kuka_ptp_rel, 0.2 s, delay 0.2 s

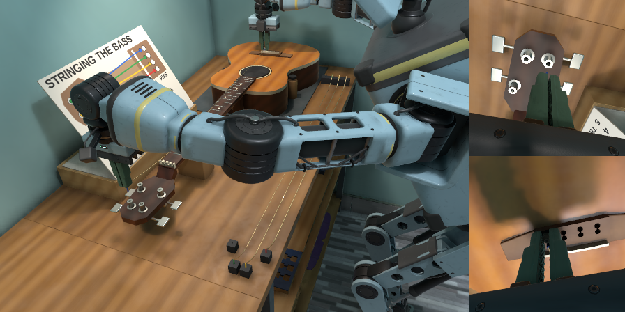R joints 132 40 -105 44 -79 92 93, 645 -461 126, 0 0 -100, -100 0 0, 8. L joints 131 44 -91 49 -88 99 95, 631 465 162, 1 -1 -100, 100 0 1, 2. Torso joints 365. Base. Camera 114 939 676, 37 -72 -59, -91 -40 -8

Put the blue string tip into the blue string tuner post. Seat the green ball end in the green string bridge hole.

R: PTP_REL {A1 0.28, A2 -0.21, A3 0.01, A4 -0.36, A5 -0.02, A6 0.47, A7 -0.13}
R: GRIP(22.7)
L: PTP_REL {A1 -0.40, A2 0.36, A3 0.11, A4 1.80, A5 0.11, A6 -0.41, A7 1.45}
L: GRIP(0.0)
